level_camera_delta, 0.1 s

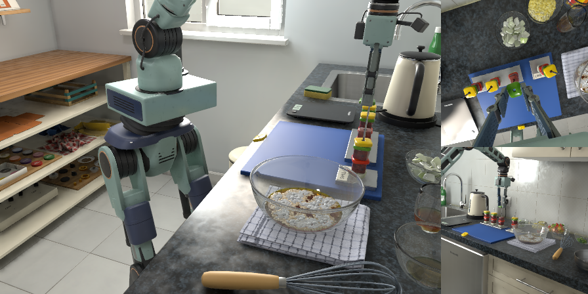R 355 259 888, -1 100 0, -38 0 -93, 34. Base. Camera 442, 0 41 91, 100 0 0

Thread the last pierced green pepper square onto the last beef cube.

R507503497499500499498
